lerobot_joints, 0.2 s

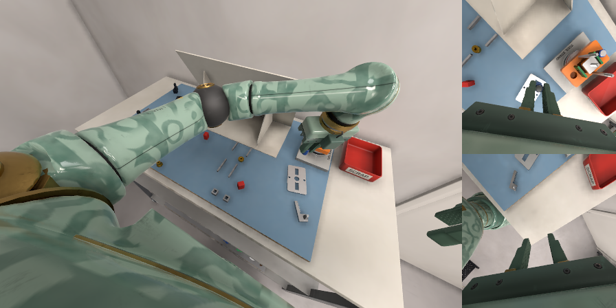R joints 130 56 -103 130 -104 108 -32, 368 -220 209, 0 0 -100, 93 -37 0, 36. L joints 87 3 -73 82 118 -140 -19, 518 -10 118, 17 13 -98, 57 -82 -1, 15. Torso joints 286. Base. Head 30 52. Camera 153 38 464, 53 31 -79, 50 -86 0
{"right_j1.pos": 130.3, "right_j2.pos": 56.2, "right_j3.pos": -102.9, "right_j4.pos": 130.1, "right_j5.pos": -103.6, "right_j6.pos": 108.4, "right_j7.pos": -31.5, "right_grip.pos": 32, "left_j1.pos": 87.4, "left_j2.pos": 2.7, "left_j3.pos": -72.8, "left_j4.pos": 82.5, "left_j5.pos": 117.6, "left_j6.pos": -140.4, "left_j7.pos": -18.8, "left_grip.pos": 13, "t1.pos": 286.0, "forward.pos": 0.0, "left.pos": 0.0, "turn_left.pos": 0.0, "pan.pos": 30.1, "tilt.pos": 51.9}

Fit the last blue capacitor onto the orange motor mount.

{"right_j1.pos": 130.1, "right_j2.pos": 56.3, "right_j3.pos": -103.0, "right_j4.pos": 130.0, "right_j5.pos": -103.7, "right_j6.pos": 108.1, "right_j7.pos": -31.5, "right_grip.pos": 32, "left_j1.pos": 82.7, "left_j2.pos": -3.8, "left_j3.pos": -63.3, "left_j4.pos": 70.5, "left_j5.pos": 99.4, "left_j6.pos": -133.7, "left_j7.pos": -56.2, "left_grip.pos": 7, "t1.pos": 287.3, "forward.pos": 0.0, "left.pos": 0.1, "turn_left.pos": 0.0, "pan.pos": 30.1, "tilt.pos": 51.9}
